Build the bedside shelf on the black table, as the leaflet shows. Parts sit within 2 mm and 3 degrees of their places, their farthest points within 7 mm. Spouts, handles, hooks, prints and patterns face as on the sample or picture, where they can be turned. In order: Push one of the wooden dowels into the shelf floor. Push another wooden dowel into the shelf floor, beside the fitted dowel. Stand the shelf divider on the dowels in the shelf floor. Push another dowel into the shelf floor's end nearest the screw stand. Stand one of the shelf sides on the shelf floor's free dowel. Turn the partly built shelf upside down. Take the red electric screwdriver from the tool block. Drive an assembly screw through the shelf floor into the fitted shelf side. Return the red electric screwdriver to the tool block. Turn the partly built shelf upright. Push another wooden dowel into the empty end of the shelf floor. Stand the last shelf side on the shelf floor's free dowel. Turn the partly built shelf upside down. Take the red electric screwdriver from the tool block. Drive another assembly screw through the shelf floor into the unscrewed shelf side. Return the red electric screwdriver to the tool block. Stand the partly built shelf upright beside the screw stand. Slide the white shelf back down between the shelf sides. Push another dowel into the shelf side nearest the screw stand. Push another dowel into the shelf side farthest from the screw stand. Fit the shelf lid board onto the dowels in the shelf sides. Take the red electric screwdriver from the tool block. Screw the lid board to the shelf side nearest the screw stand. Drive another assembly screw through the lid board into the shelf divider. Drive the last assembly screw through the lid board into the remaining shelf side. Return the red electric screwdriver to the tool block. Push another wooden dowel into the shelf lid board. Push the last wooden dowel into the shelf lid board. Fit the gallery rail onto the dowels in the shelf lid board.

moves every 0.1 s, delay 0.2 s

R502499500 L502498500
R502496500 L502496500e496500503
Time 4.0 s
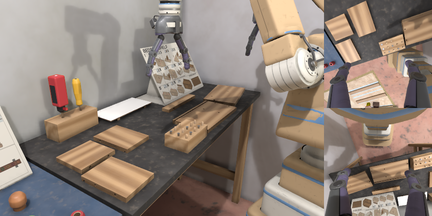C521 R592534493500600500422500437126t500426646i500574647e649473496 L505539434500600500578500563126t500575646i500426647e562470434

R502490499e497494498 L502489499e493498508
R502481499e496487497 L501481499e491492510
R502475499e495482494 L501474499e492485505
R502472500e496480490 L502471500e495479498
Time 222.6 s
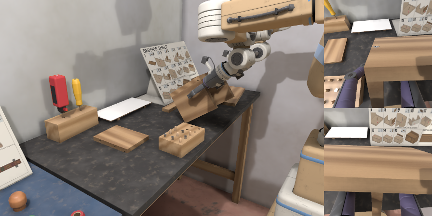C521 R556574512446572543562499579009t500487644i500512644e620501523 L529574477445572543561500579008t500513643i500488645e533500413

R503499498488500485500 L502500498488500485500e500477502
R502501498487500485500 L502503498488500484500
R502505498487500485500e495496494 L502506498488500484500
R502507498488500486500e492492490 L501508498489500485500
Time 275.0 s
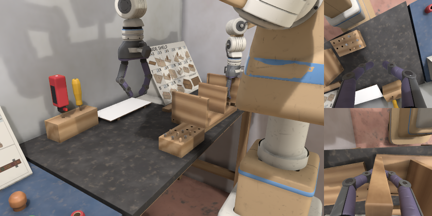C521 R580592528500600501438501422009t500487645i500513646e625494534 L480555427502600499418501443019t500518646i500482646e479467377

R500500499
hold
hold
Rt500534477i500450456
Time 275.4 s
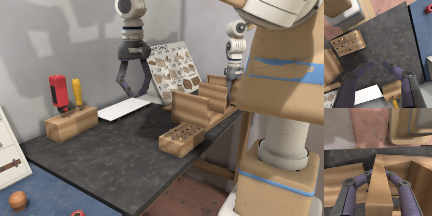C521 R580593528500600501438501422009t500488645i500513646e624495534 L480555427502600499418501443019t500518646i500482646e479467377

hold
R501499499
R501500499
R501502499
R501504499
R501506499
R501508499t500527484i500458470
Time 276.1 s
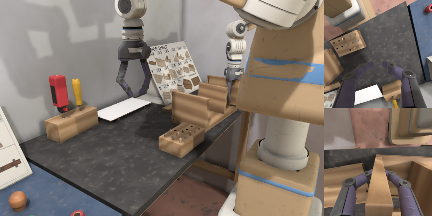C521 R580595528500600501438501422009t500488645i500513646e624495534 L480555427502600499418501443019t500518646i500482646e479467377

R501508499t500510496i500483493
R501508499t500499500i500501500
R501509499t500497500i500503500
R501509499t500495500i500504500
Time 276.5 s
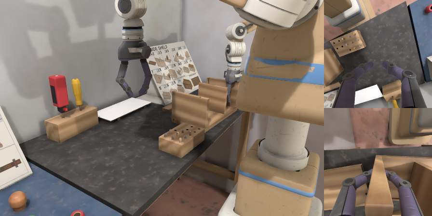C521 R580597528500600501438501422011t500486645i500514646e623497534 L480555427502600499418501443019t500518646i500482646e479467377

R502509499t500489500i500511500
R502510499t500489501
Rt500493501i500507500
Rt500498501
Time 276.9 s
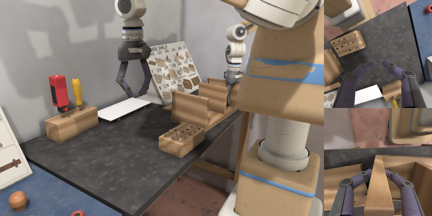C521 R579597528499600501438501422033t500475645i500524646e623497534 L480555427502600499418501443019t500518646i500482646e479467377

hold
hold
R503505499 L500498501500504500500t500508500i500492500
R503498499 L499498502500510501500
R502486498 L497498502501517501500
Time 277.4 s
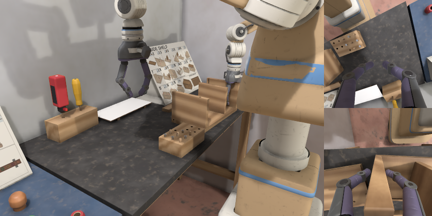C521 R579597528499600501438500422034t500474646i500525646e624497534 L480555427502600499416501445022t500520646i500481647e479467377

R502472498 L496498502501524501500
R501459497 L494498502502531502500
R500453498e505479499 L492498502502536503500e502498502
R498452498500498499500e502476499 L492499503501537503500e506493505
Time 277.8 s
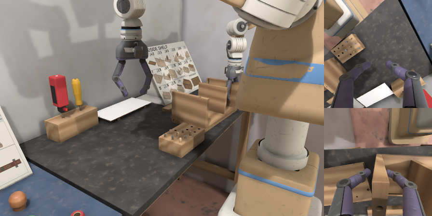C521 R580587528499600501438500422034t500474646i500525646e627493534 L478555429500600500403499476035t500526646i500475647e480465378

R496452497500496499500t500499500i500501500e499474499 L491499504501539503500
R492458495500490499500e491471498 L491498504501539503500
R486466493501483500500e485473498 L492498504500538503500
R479475490501475500500 L492499504500537503500
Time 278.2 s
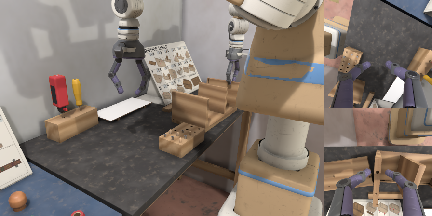C521 R578569527499600501444501417035t500474646i500525646e627482533 L474555431496600502405495531035t500526646i500474647e482462379

R473483488501468500500e470481498 L492499504500538504500
R470490487501464500500e467481497 L491499503499538504500e502501504
R468493486502462501500e466484495 L491498504499539504500e499505503
R468495486502463501500e468489495 L492498504499538504500e499505503
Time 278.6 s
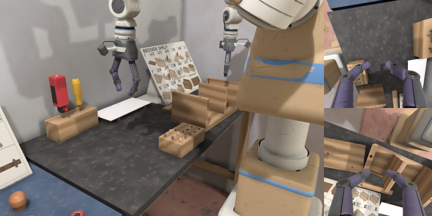C521 R567562523498600503484502401036t500473646i500526646e617474532 L470555433493600504435492576035t500526646i500474647e484460380

R467495486502462501500 L493499503498539505500e500504503
R468495486503461501500 L492499504498538505500e501503504
R468495486503462501500 L492499504498537505500e500504503
R468495486503462500500 L492498504498538505500e500504503
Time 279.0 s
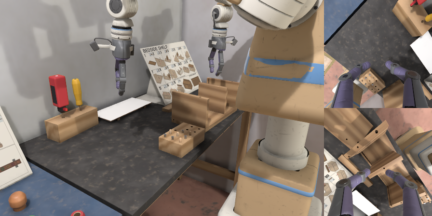C521 R554560518496600504538506408036t500473646i500526646e604469529 L466555436489599506485492599035t500526646i500474647e483462381

R469495486503462500500 L492498503497537505500e500504503
R468495486504461500500e471499489 L493499503497534505500e500505503
R468495487504462500500e472499488 L495499502498528504500
R468495487504462500500e471497485 L496499501499520503500
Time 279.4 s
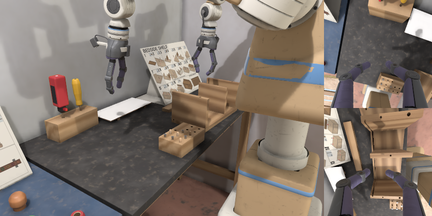C521 R540559513493600506581509442036t500473646i500526646e591467525 L463554438486599509537497593035t500526646i500474647e483463382

R468495486504462500500e472495483 L498498500499512502500e500503502
R469495486505462500500 L500498500500506501500
R469495487505462500500 L500499499
R468495487505462499500
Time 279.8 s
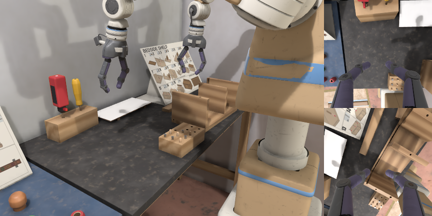C521 R526557508491599507599510494036t500473646i500526646e580465518 L461554439485598510556500583035t500526646i500474647e483463382

R468495487506462499500
R469495486506463499500
R470495487506463499500
R473496488505466499500
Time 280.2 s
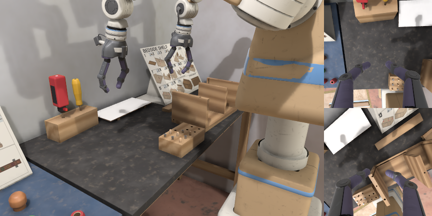C521 R510556502488599509584505554036t500473646i500526646e569464508 L461555439485598510556500583035t500526646i500474647e483463381

R477496490504471500500
R483496493503479500500
R490497496503487500500
R496498497501494500500e495506497
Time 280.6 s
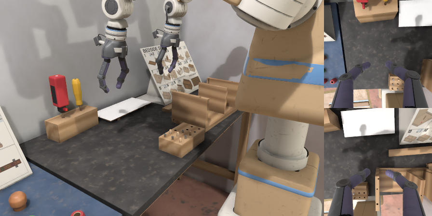C521 R502555499486599510561501580036t500473646i500526646e563463500 L461555439485598510556500583035t500526646i500474647e483463381

hold
hold
hold
hold
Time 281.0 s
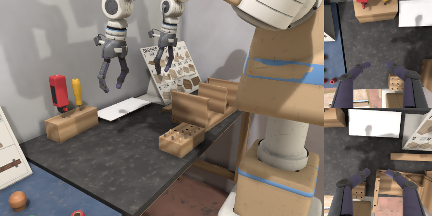C521 R500554498486598510556500583036t500473646i500526646e562464499 L461555439485598510556500583035t500526646i500474647e483463381

hold
R502499500
R503499500
hold
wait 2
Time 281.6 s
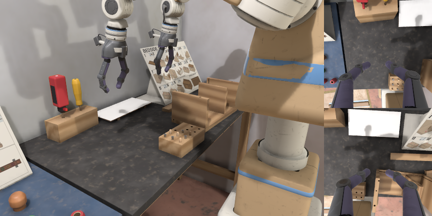C521 R501554498486598510556500583036t500473646i500526646e562464500 L461555439485598510556500583035t500526646i500474647e483463381

B499498500
B495492498
B489483497
R504498501 B483473495
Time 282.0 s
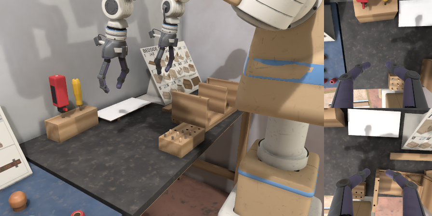C521 R502555499486599510556500583036t500473646i500526646e564464500 L462555439486598510556499583035t500526646i500474647e484463382

B479465494
B475458492
B471453491
B468450491
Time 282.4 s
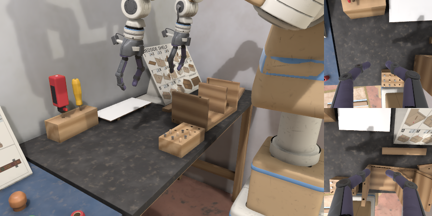C521 R519554507486598510558500582036t500473646i500526646e581464508 L478554449486598511558500582035t500526646i500474647e499463391

B467448491
B467447490
B468448490
B471453491
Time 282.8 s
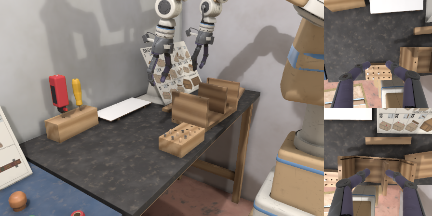C521 R545554519486598511560500580036t500473646i500526646e607464518 L503554461486598511560499580035t500526646i500474647e522463403

B474458492
R499499498501499500500 L499499498500500500500 B478465494
L499499497 B483472495
B489482497
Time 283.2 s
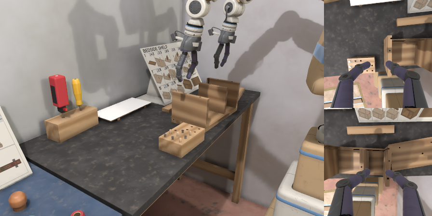C521 R568555529486598511562500579036t500473646i500526646e628464526 L524554472486598511562500579035t500526646i500474647e542463414

hold
hold
hold
hold
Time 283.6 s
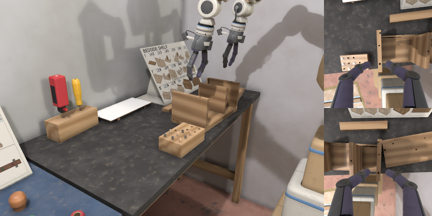C521 R573555531486598511562500579036t500473646i500526646e634464527 L529554475486598511562500578035t500526646i500474647e547463416

hold
hold
hold
hold
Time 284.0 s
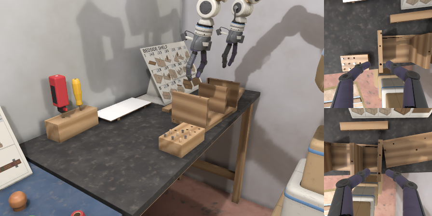C521 R573554531486598511562500579036t500473646i500526646e634464528 L529554475486598511562500578035t500526646i500474647e547463416

R501499499
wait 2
R501500499 L501500499
R501506499e498514502 L501506499e497514501
R501513499e498524504 L501513499e494525501
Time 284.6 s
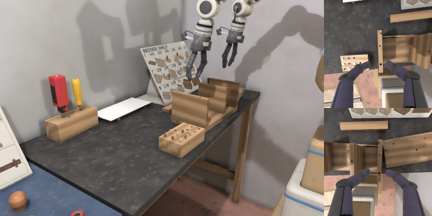C521 R573554531486598511562500579036t500473646i500526646e634464528 L529554475486598511562500578035t500526646i500474647e547463416

R501516499e498527505 L501516499e494529501
R501511499e498523504 L501511500e495524501
Re498514503 L501504499e497515500
Le499507502
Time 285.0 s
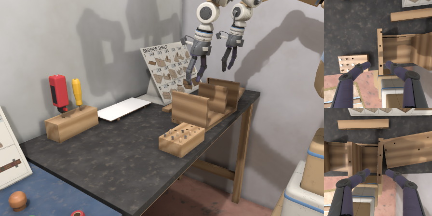C521 R573560531486598511562500579036t500473646i500526646e634473530 L529560475486598511562500578035t500526646i500474647e544473415

hold
hold
hold
R502503500 L502503500
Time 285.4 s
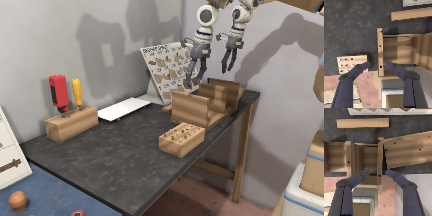C521 R573561531486598511562500579036t500473646i500526646e634474530 L529561475486598511562500578035t500526646i500474647e543474415

R503508501 L502508501
R503515502 L502515502
R502521503t500501500 L502521504
R501528504499501500500t500511497i500485496 L501528505t500490497i500515495
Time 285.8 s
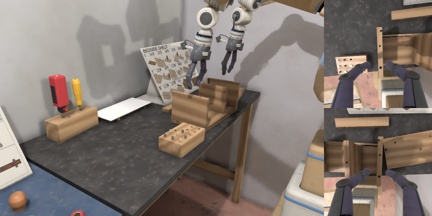C521 R573564531486598511562500579036t500473646i500526646e634476531 L529564475486598511562500578035t500526646i500474647e543476416

R500533503t500503500i500497500 L500532505500501500500t500497500i500503500
R499536503t500516495i500478492 L498535504t500485496i500521493
R497534503t500497501i500505502 L497534503t500503501i500495502
R496534503t500496501 L497534502t500504501
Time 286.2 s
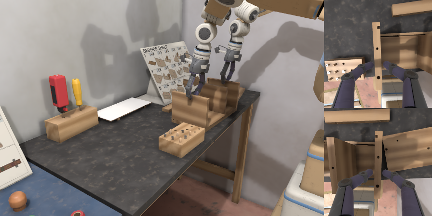C521 R573578533487599510562500578020t500481645i500517645e631485532 L529578478487599511563500578020t500520645i500483645e544485421

R496532503t500492503i500511504 L497532503t500508502i500489503
R498527502t500496501i500505501 L497527502i500494501
R499518502t500504500i500496500 L498519501t500496501i500503501
R500511501 L499511500t500496500i500504500
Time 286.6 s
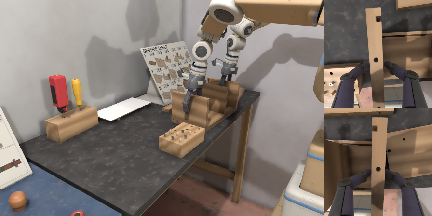C521 R571592535487599510562500578030t500476646i500523647e628495530 L527592479487599511563500578030t500524646i500477646e545495424

R500505500t500505500 L500505499t500495500i500505500
R501501499t500505500i500495500 Lt500495500i500505500
Rt500504500i500496500 Lt500495500i500505500
Rt500505500i500495500 Lt500495500i500505500
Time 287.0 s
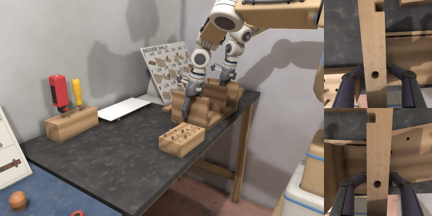C521 R570596535487599510562500578019t500482646i500518646e628498529 L526595480486598511563500578020t500518646i500481647e546498425

Rt500499500i500495500 Lt500495500i500505500
Rt500499500i500495500 Lt500501500i500505500
Rt500509496i500488495 Lt500492496i500512495
Rt500527487i500468481 Lt500476487i500534480
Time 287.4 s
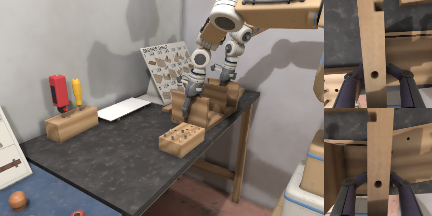C521 R570595535486599511562500578014t500483646i500514647e628498529 L526595480486598511563500578013t500515647i500485647e546498425

Rt500539475i500453461 Lt500463475i500548460
Rt500540471i500450455 Lt500461472i500550455
Rt500539472 Li500551455
Lt500462473i500550456
R502496499
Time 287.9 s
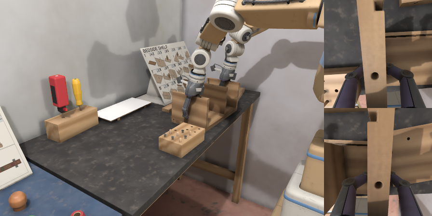C521 R570596535487599511562500578009t500487645i500512646e628498529 L526596480486598511563500578008t500512645i500487646e546498425

R502495499 L501495499
R501492500501500501500 L501491498
R501487500502500502500 L501487498502500502500
R501484499503500504500 L501485498504500505500
R501480498506500507500 L500481498506500507500
R500480499508500510500 L500480499508500510500
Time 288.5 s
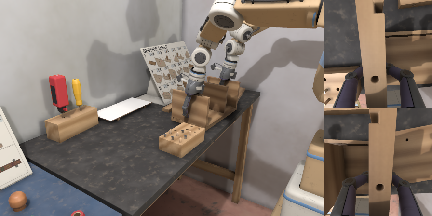C521 R570593535485598512562500578009t500487645i500512646e629495531 L526593480484598513563500578008t500512645i500487646e544495423

R500481499510500513500 L500481499510500513500
R499484499511500514500 L500483500511500514500
R499484499512500515500 L500484500512500514500
R498486499512500515500 L500487500512500515500
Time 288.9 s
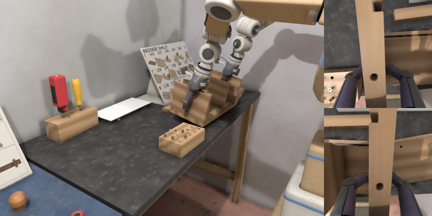C521 R569586536469592525562500578009t500487645i500512646e633490535 L525586480469592524563500578008t500512645i500487646e541490418

R498488499512500516500 L500488500513500515500
R498490499512499516500 L499490500513500515500
R498492499512499515500t500538473i500449454e498513500 L499492500512500515500e498516501
R498494499512500515500e498521500 L499495500512500516500e500522503
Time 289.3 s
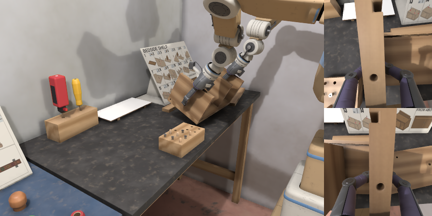C521 R568581536450577539562500578009t500487645i500512646e634491536 L524581481450577540562500578008t500512645i500487646e540490417

R498496500512500516500 L499496501512500516500
R498498500513500516500 L499498501512500516500
R498499500513500515500 L499500501512500515500
R498501500512500515500 L498503500513500515500
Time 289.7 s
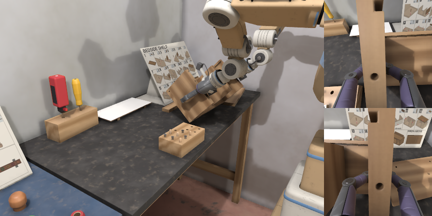C521 R566580537435556551562500579009t500487645i500512646e632500535 L522579482435556551562500578008t500512645i500487646e541499419

R498504501512500516500 L498504500513500516500
R498505502512500515500 L498505499512500515500
R499506501511500514500 L498507499511500514500
R500506500509500511500 L499506499508500511500
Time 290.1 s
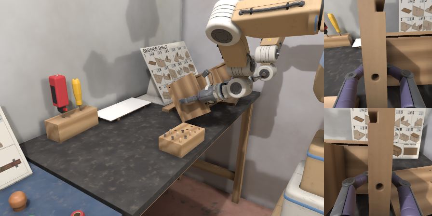C521 R564581538425531559562500579009t500487645i500512646e629510529 L521581482425531559562500579008t500512645i500487646e545511422

R502506499506500507500 L501505498506500508500
R504505497504500505500 L503505497504500505500
R506504496 L506504495
R508503494 L508503493
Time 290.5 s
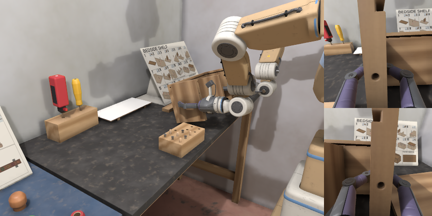C521 R564584538422514561562500579009t500487645i500512646e627518523 L520584482422513561562500579008t500512645i500487646e550519425

R509502493 L509502492
R509502493 L509502493
R507502495 L507502494
R506502496 L505501496
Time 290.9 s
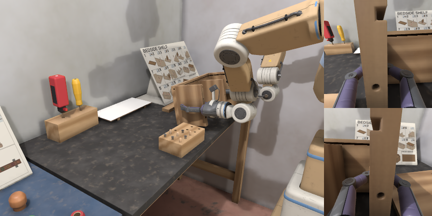C521 R567586536422512561562500579009t500487645i500512646e628521524 L524586480422512561562500579008t500512645i500487646e549522423

L503501497
R502500499
L501499499
hold
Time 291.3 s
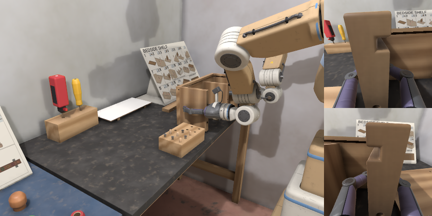C521 R568587534422512561562500579009t500487645i500512646e629523524 L525587479422512561562500579008t500512645i500487646e550524423

hold
hold
hold
R501498500
